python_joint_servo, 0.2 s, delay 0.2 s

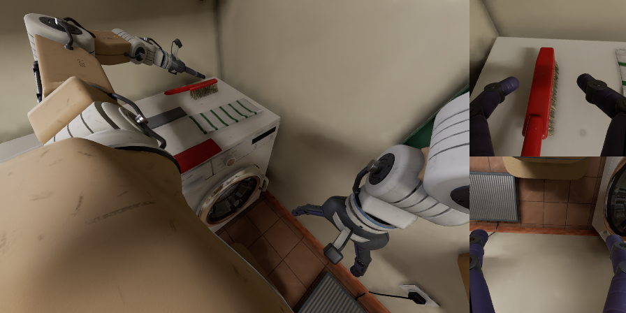R joints 111 -12 -90 97 -84 17 109, 283 14 46, 0 0 -100, 0 100 0, 126, tips 0 -74 146, 0 74 147. L joints 27 104 -50 63 -8 31 -173, 407 784 119, 83 12 -55, 13 -99 -1, 64, tips 0 41 146, 0 -40 147. Torso joints 412. Camera 76 65 427, 40 51 -76, 79 -61 0
right.servo_j([1.938, -0.207, -1.575, 1.688, -1.462, 0.300, 1.911])
right.gripper.move(0.126)
right.move_thumb(0.000, -0.074, 0.146)
right.move_index(0.000, 0.074, 0.147)
left.servo_j([0.464, 1.809, -0.876, 1.105, -0.146, 0.543, -3.018])
left.gripper.move(0.064)
left.move_thumb(0.000, 0.041, 0.146)
left.move_index(0.000, -0.040, 0.147)
torso.move(0.412)

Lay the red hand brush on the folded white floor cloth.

right.servo_j([1.940, -0.206, -1.574, 1.689, -1.463, 0.301, 1.911])
left.servo_j([0.400, 1.785, -0.876, 1.007, -0.067, 0.654, -3.014])
left.move_thumb(0.000, 0.040, 0.146)
